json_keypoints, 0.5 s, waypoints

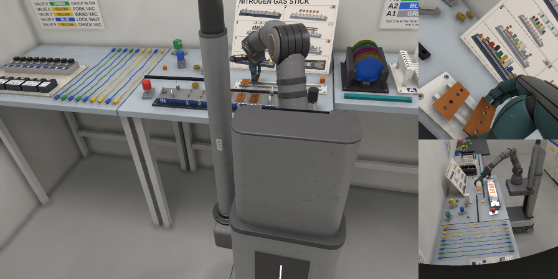R 533 182 895, 2 0 -100, 100 0 2, 53, tips 13 6 104, 18 72 105, 3 72 105. Base. Camera -615 -11 1509, 74 27 -62, 27 -96 -9
{"arm": {"points": [529.8, 181.6, 1015.2, 496.2, 181.9, 894.4, 569.1, 181.9, 896.1], "thumb": [12.8, 6.2, 104.4], "index": [17.7, 71.6, 105.3], "middle": [3.3, 71.9, 105.0]}, "base": [0.0, 0.0, 0.000]}

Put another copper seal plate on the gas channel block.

{"arm": {"points": [436.8, 306.0, 1043.2, 410.5, 306.1, 922.6, 468.5, 306.2, 923.9], "thumb": [12.9, 10.7, 104.4], "index": [17.7, 68.7, 105.3], "middle": [3.3, 70.2, 105.0]}, "base": [0.0, 0.1, 0.000]}
